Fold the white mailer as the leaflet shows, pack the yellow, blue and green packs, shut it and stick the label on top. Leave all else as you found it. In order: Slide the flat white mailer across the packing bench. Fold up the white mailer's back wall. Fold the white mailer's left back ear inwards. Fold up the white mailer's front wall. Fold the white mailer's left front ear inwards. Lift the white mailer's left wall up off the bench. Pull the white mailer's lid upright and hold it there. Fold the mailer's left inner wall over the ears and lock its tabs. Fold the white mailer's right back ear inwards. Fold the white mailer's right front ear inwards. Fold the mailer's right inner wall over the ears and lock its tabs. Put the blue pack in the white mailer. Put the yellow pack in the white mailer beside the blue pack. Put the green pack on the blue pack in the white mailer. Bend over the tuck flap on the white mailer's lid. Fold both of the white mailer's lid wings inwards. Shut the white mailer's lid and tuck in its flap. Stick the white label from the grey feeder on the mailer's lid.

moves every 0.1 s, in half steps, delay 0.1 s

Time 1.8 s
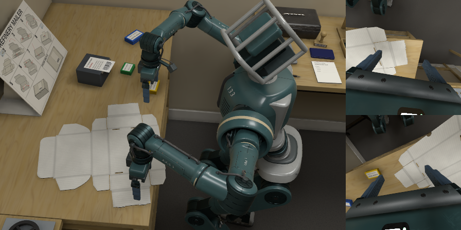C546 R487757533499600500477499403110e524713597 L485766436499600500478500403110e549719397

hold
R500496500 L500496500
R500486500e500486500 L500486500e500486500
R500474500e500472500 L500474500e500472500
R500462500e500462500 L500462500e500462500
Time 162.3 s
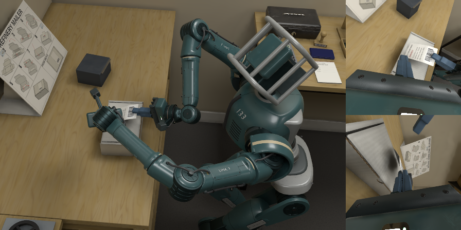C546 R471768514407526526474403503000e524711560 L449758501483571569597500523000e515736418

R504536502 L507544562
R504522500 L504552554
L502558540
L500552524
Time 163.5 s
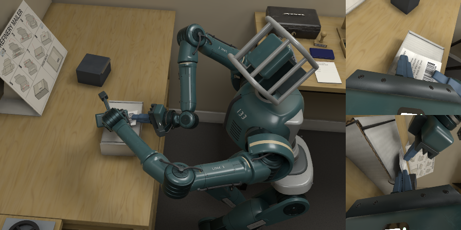C546 R471774514407527526473404503000e523713559 L450776516482570569597501524000e511743423

hold
R500500500500500500512
hold
hold
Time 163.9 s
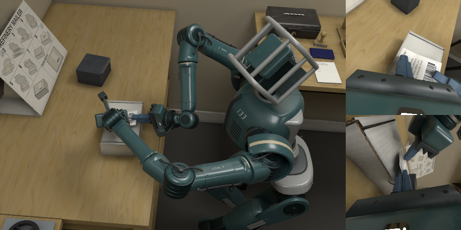C546 R471774514407527526473404503009e523713559 L450776516483570569597500524000e511743424

hold
R503500499
R517500501
R533498499
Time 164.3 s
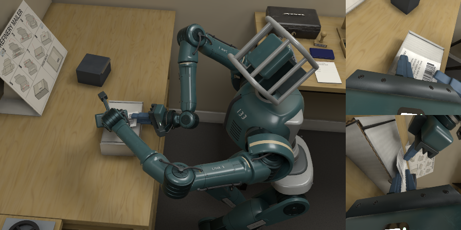C546 R472774514407527526473404503012e523713559 L450776516483570569597500524000e511743424

R540498498
R540496503500500500518 L503506499
R540484522501502494500 L509492500e506482496
R540468544499502487500 L521478498e508474492
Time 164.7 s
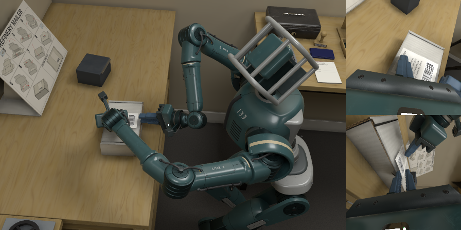C546 R480774514407527525472404503020e525711560 L450776516483570569597500524000e511742423

R539462555498500484500 L539472500
R541462555500500485500 L551486498
R541462555500500485500e539468576 L540506498
R536464551500500485500 L522520499
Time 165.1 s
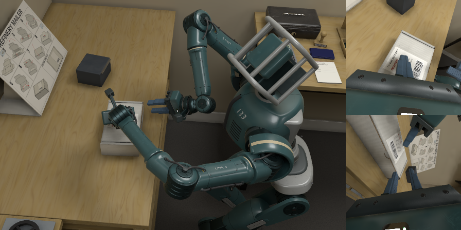C546 R489766525411537525462408503030e531703576 L458772516483571569597500524000e514738418

R523478532500500489500 L511526500
R508492512 L504526500
L501518498
R498500499500502500500 L503510499
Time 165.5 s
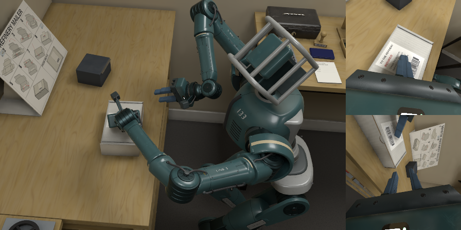C546 R493761531413543525456410503030e535702583 L460776516483570569597500524000e515740417

L507490499
L518474499
L538470499
L551484498
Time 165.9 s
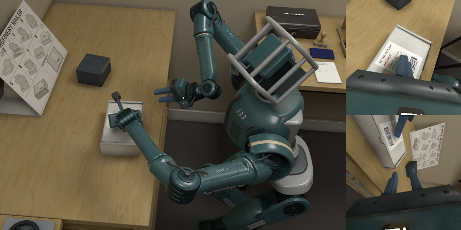C546 R493761531413543526456410503030e534702582 L463773516483570569597500524000e516737416

L538508497
L517522501
L506530501
L502528501
